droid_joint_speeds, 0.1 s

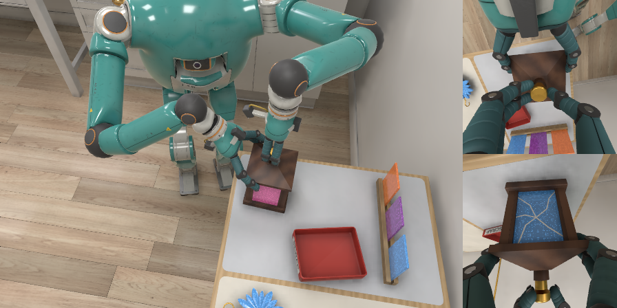R joints 91 32 -34 107 62 -80 -79, 534 101 905, 29 66 -69, -91 41 0, 110, tips 0 -65 145, 12 60 146, -12 64 147. L joints 131 59 -72 87 -74 103 -152, 547 130 974, 1 0 -100, -84 54 0, 20, tips 0 19 146, 12 -18 147, -12 -19 147. Torso joints 330. Base. Camera 1018 -67 1691, -55 11 -83, 17 98 1

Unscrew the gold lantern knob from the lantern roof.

[0.00, 0.00, 0.00, 0.00, 0.00, 0.00, 0.00, 0.25, 0.000, 0.000, 0.000, 0.000, 0.000, 0.000, 0.000, 0.000, 0.000, 0.08, 0.02, -0.11, 0.04, 0.02, -0.08, 2.20, 0.97, 0.000, -0.016, -0.006, 0.000, 0.015, -0.004, 0.000, 0.013, -0.004, -0.001, 0.000, 0.000, 0.00]
